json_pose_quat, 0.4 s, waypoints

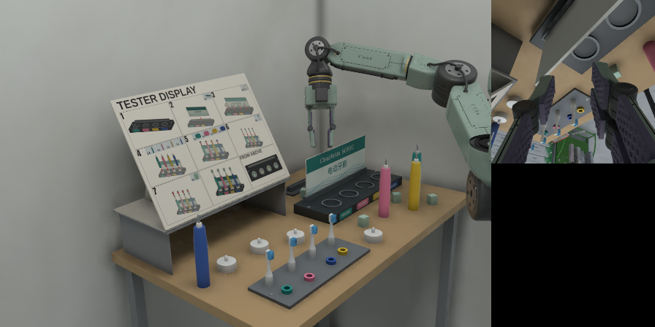R 719 -90 1040, -24 29 -92, -77 -64 0, 34. Base. Camera -83 1053 1442, 66 -69 -31, -73 -68 -4
{"arm": {"position": [0.719, -0.090, 1.040], "rotation": [0.082, -0.888, 0.417, 0.175], "gripper": 0.034}, "base": [0.000, 0.000, 0.000]}

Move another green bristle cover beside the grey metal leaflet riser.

{"arm": {"position": [0.786, -0.108, 1.006], "rotation": [0.117, -0.820, 0.531, 0.178]}}
